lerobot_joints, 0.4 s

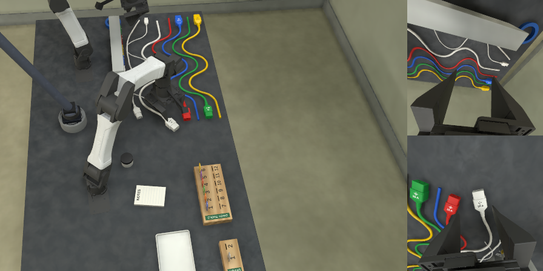R joints 43 27 83 69 94 -79, 381 -80 74, 6 -5 -100, -85 -52 -3, 69. L joints -8 -12 97 81 92 -9, 278 342 199, 25 6 -97, 1 100 7, 75. Camera 172 -1007 1379, 19 52 -83, 97 -23 8
{"right_j1.pos": 42.8, "right_j2.pos": 26.8, "right_j3.pos": 83.0, "right_j4.pos": 69.3, "right_j5.pos": 94.4, "right_j6.pos": -78.8, "right_grip.pos": 92, "left_j1.pos": -8.0, "left_j2.pos": -12.5, "left_j3.pos": 97.0, "left_j4.pos": 80.5, "left_j5.pos": 91.5, "left_j6.pos": -9.1, "left_grip.pos": 100}

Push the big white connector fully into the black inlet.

{"right_j1.pos": 42.9, "right_j2.pos": 26.6, "right_j3.pos": 88.6, "right_j4.pos": 66.0, "right_j5.pos": 94.0, "right_j6.pos": -79.0, "right_grip.pos": 80, "left_j1.pos": -8.0, "left_j2.pos": -12.5, "left_j3.pos": 97.0, "left_j4.pos": 80.5, "left_j5.pos": 91.5, "left_j6.pos": -9.1, "left_grip.pos": 100}
